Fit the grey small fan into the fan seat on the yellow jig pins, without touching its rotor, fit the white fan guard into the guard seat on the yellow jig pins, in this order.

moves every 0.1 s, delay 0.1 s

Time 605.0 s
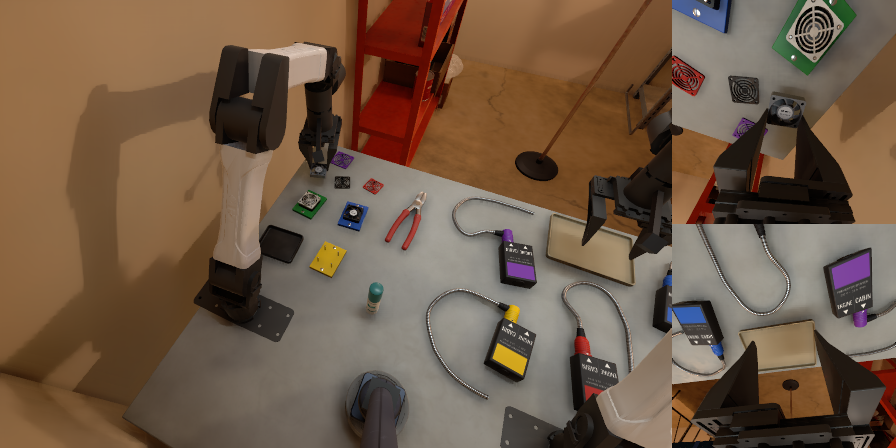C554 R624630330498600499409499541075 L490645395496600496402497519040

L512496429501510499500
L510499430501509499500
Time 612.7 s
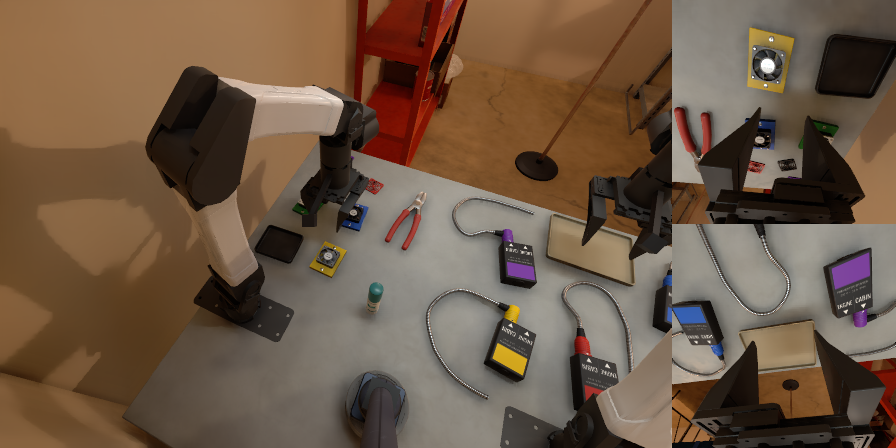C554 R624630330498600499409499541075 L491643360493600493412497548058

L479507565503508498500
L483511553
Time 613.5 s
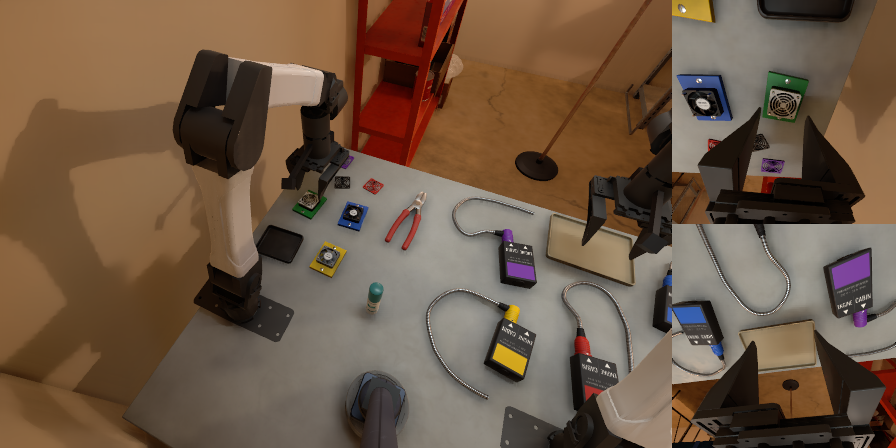C554 R624630330498600499409499541075 L483647380494600494415498553058

hold
hold
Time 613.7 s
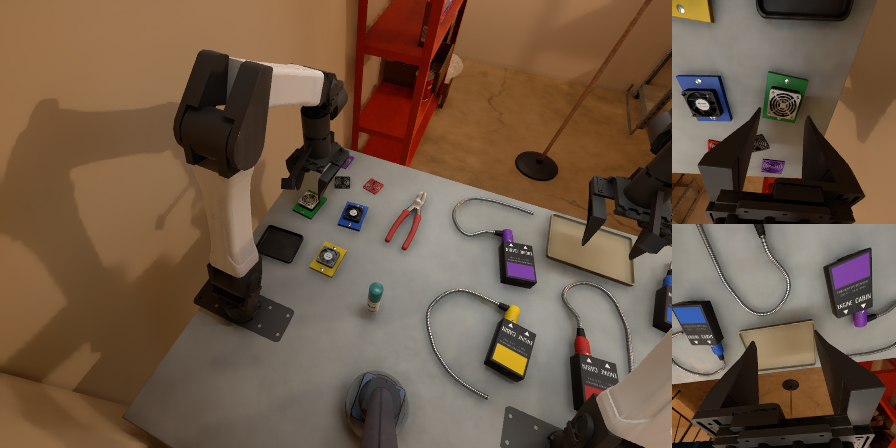C554 R624630330498600499409499541075 L483647380494600494415498553058

L498503503500500501500
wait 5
L503508500499500500496
L507514498499500499500
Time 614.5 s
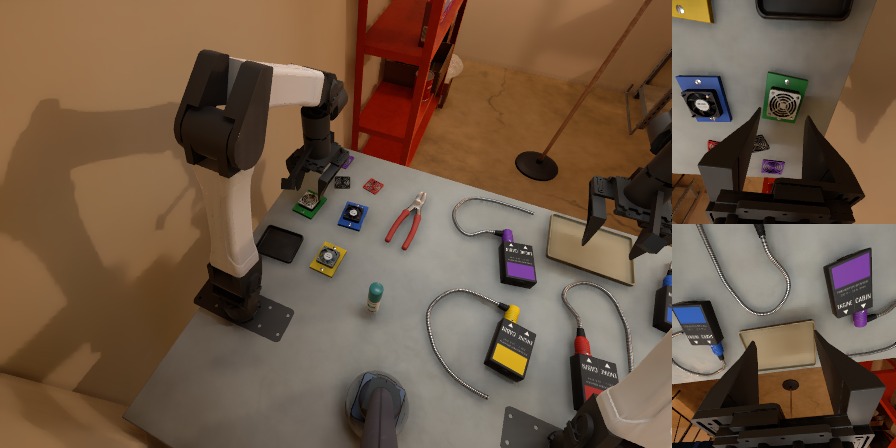C554 R624630330498600499409499541075 L483647380494600494415498553058

L508518496
L506520495498500499500
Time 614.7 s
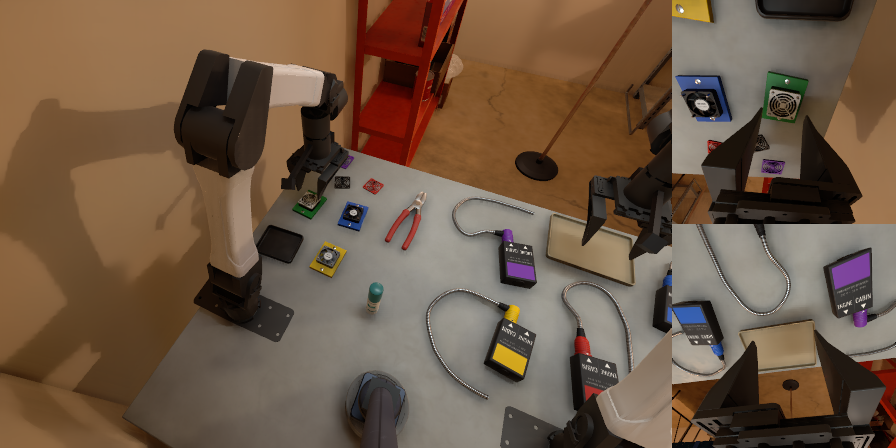C554 R624630330498600499409499541075 L484648380495600494416498554054

L504518494
L503515496
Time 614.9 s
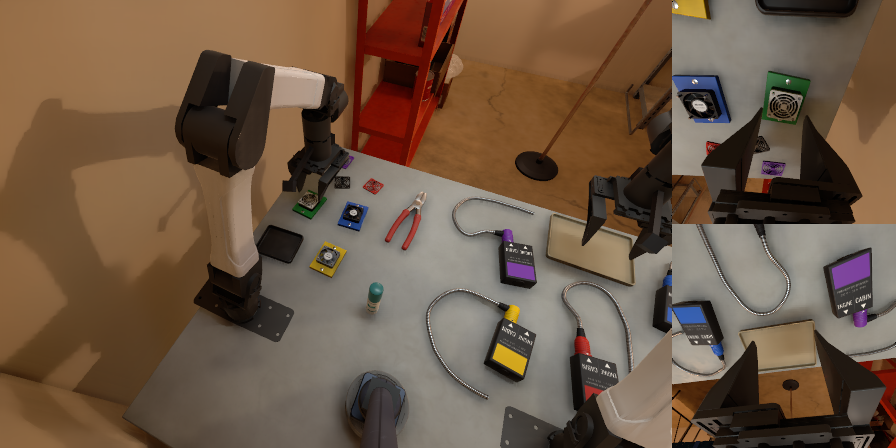C554 R624630330498600499409499541075 L484650379495600494416499554054

hold
L503509498498499500500
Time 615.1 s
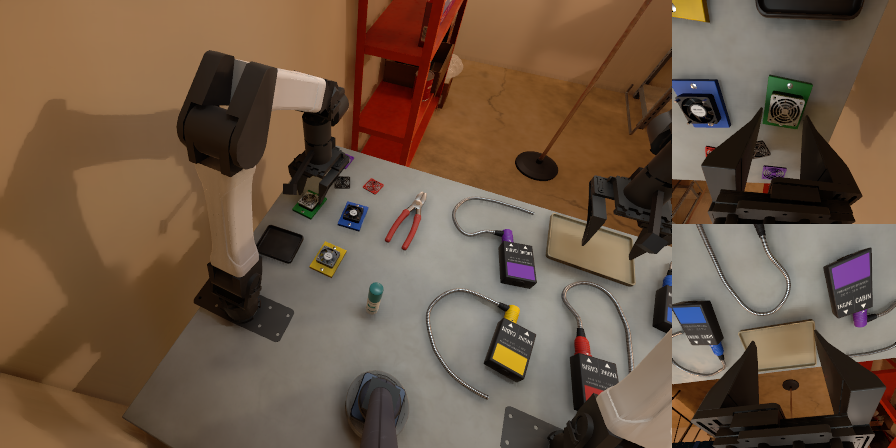C554 R624630330498600499409499541075 L484651379495600494416499554054

hold
hold
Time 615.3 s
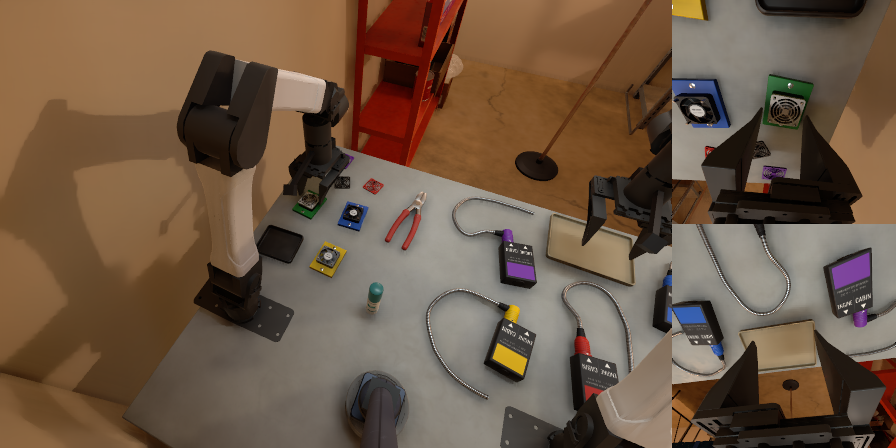C554 R624630330498600499409499541075 L485651379495600494416499554054

hold
hold
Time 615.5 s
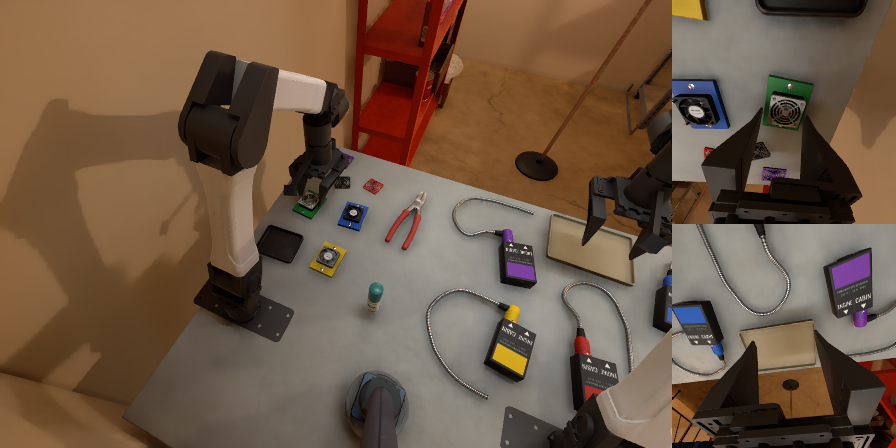C554 R624630330498600499409499541075 L485652379495600493416499554054

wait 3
L503499498500500499500
L504493500501500498500
L505491500
hold
hold
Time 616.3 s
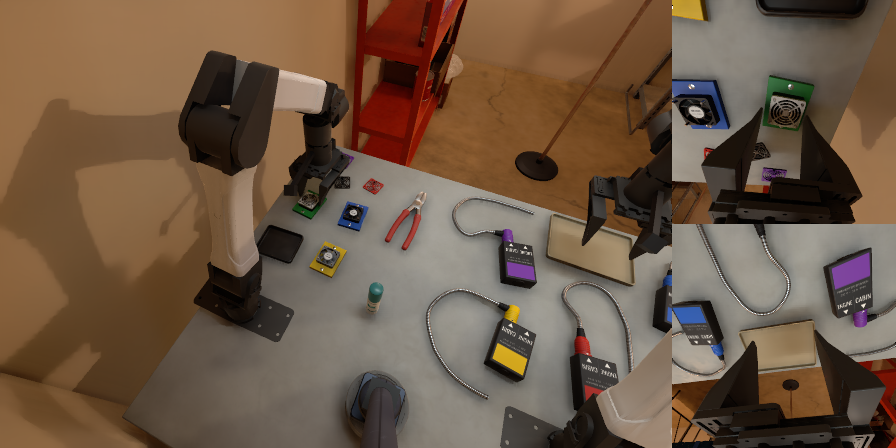C554 R624630330498600499409499541075 L484652379495600493416499554054

hold
hold
hold
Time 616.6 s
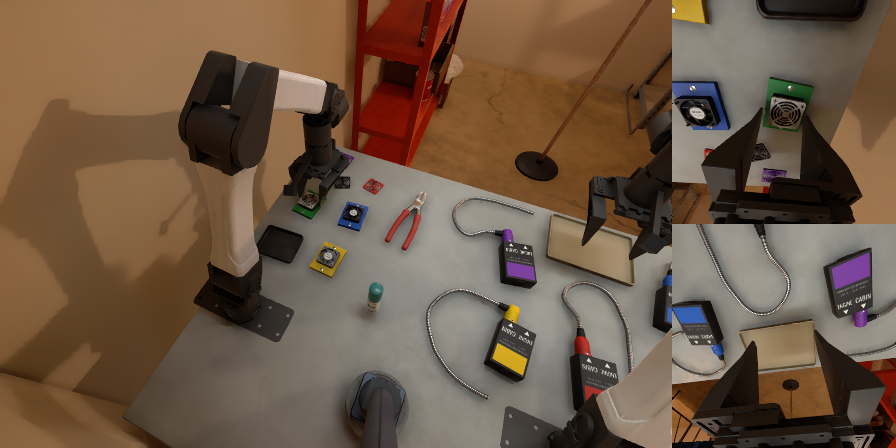C554 R624630330498600499409499541075 L484652379494600492416500554054

L505491503
L506490503
L506489503
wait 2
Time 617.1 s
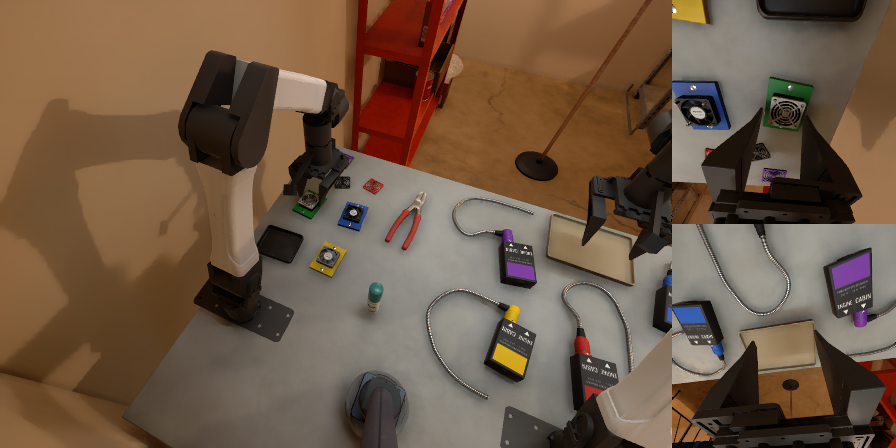C554 R624630330498600499409499541075 L484651379495600492416500554054

hold
hold
L504495502502500498492
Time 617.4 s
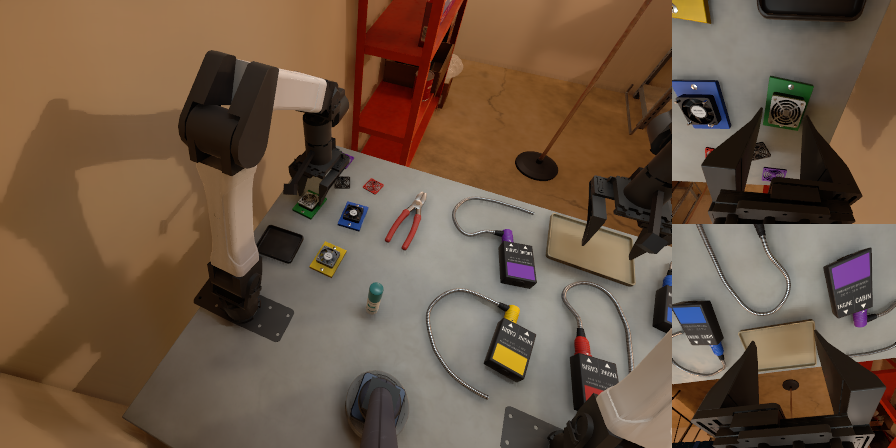C554 R624630330498600499409499541075 L484651379494600492416500554054

L502497501501500499480
hold
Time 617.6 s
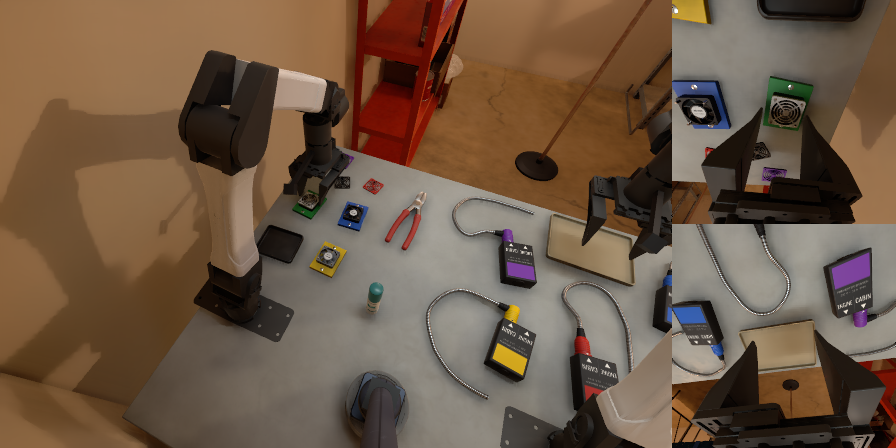C554 R624630330498600499409499541075 L484651379494600493416499554040

hold
hold
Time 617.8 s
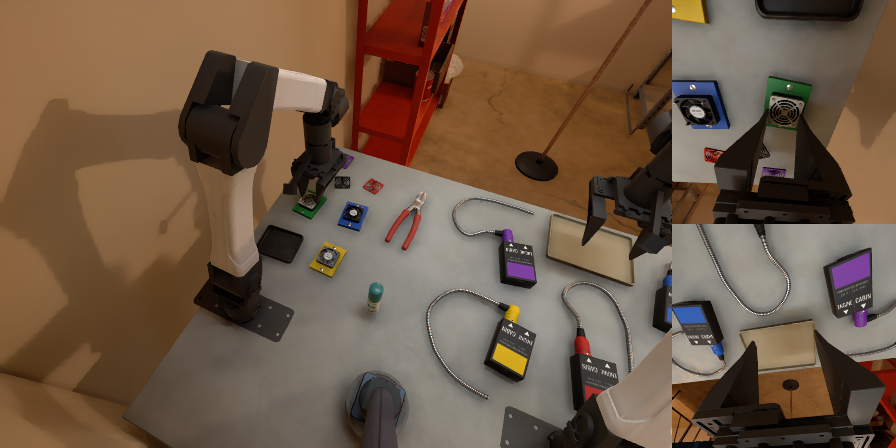C554 R624630330498600499409499541075 L484651379494600492416499554039

L503497500501500498494
L504492500
L505487499
L506484500
L507482501
L507483501502499497500
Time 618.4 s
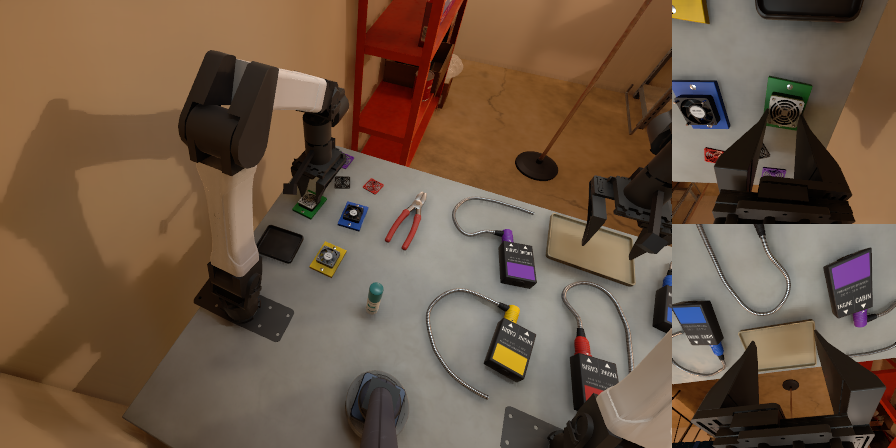C554 R624630330498600499409499541075 L484650379494599492416499554039

hold
hold
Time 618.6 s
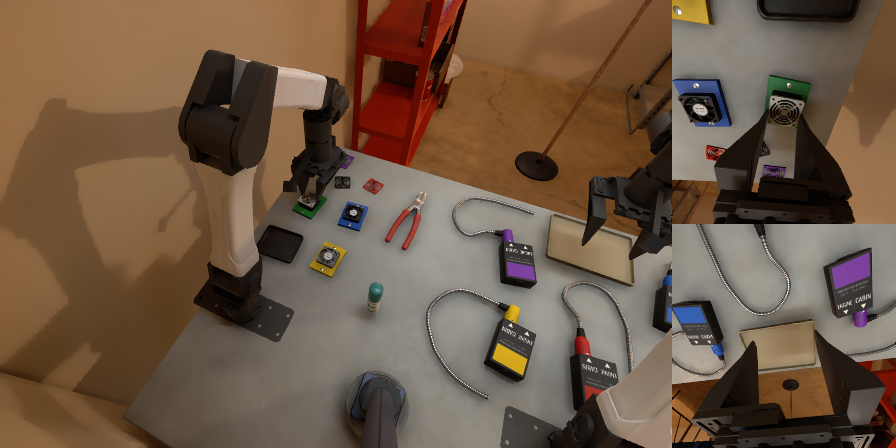C554 R624630330498600499409499541075 L485649379494600492416499554039

hold
hold
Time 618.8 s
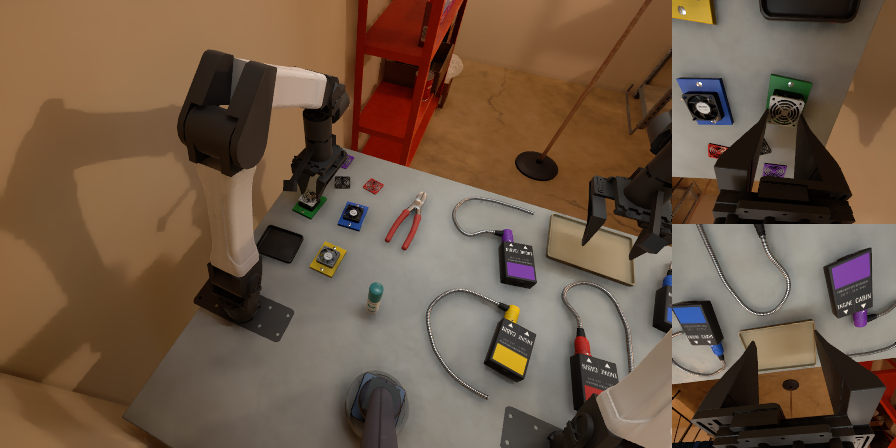C554 R624630330498600499409499541075 L485649379494600492416500554039

L506487491501498498500
L508483480501496499500
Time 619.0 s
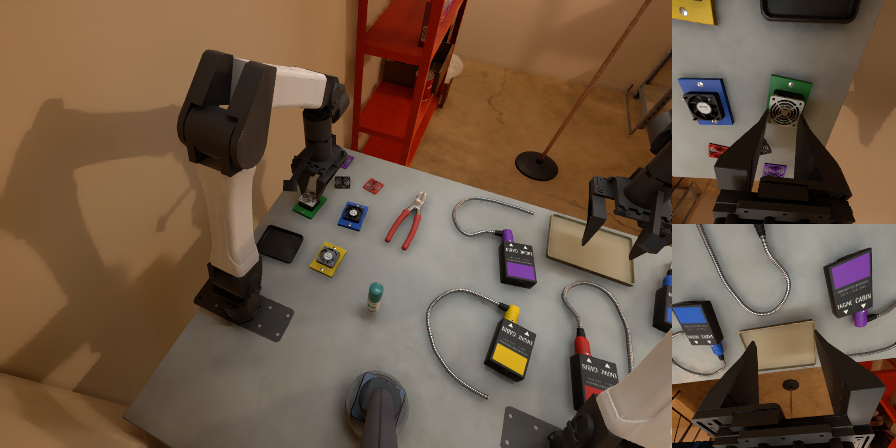C554 R624630330498600499409499541075 L485649378494600492415500553039

L514482466502495499500
L517485451502495499500
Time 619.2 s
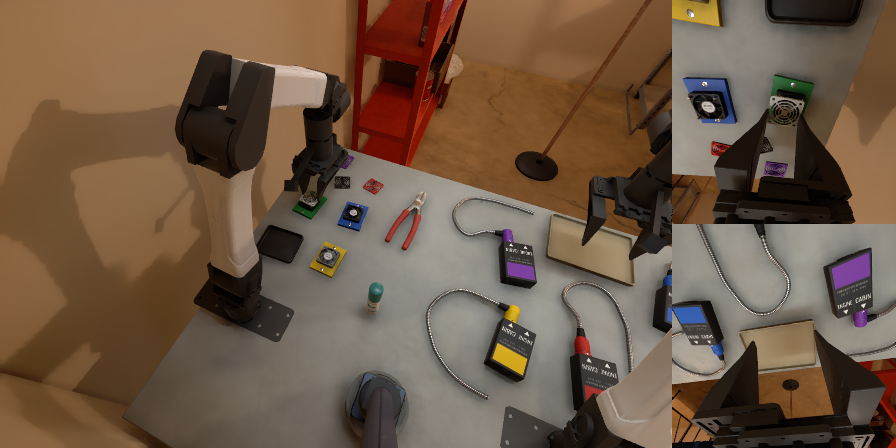C554 R624630330498600499409499541075 L486646376495600494415499552039

L518491438501494500500
L518495432500493500500
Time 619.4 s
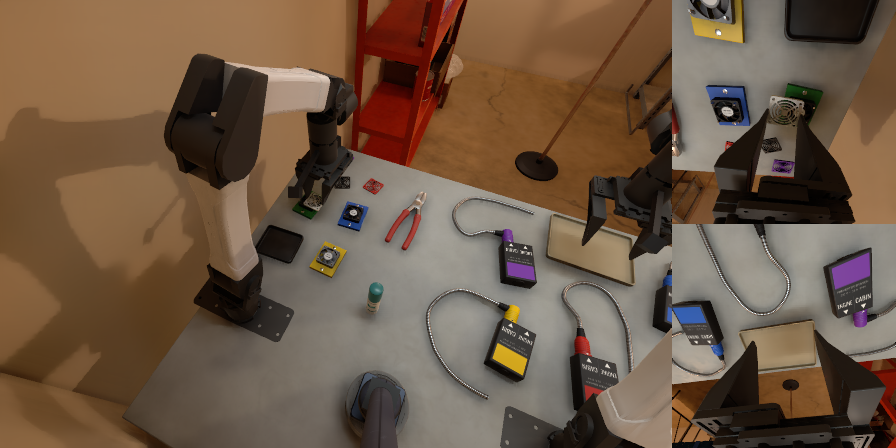C554 R624630330498600499409499541075 L489645368495600495415499553039

L519498433501492500500
L519500438502491499500
